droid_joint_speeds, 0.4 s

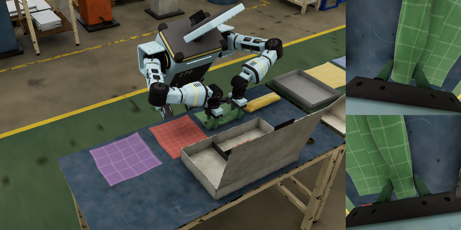R joints 123 28 -101 112 88 -80 -7, 445 -87 17, -1 0 -100, 100 1 -1, 52. L joints 132 25 -112 111 93 -71 -6, 445 80 16, 0 0 -100, -100 1 0, 52. Torso joints 345. Base. Camera 1682 -1077 1272, -68 41 -61, 52 86 -1

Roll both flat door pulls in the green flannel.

[0.00, 0.00, 0.00, 0.01, 0.00, 0.00, 0.01, 0.63, 0.00, 0.00, 0.00, 0.01, 0.00, 0.00, 0.01, 0.62, 0.000, 0.000, 0.000, 0.000]
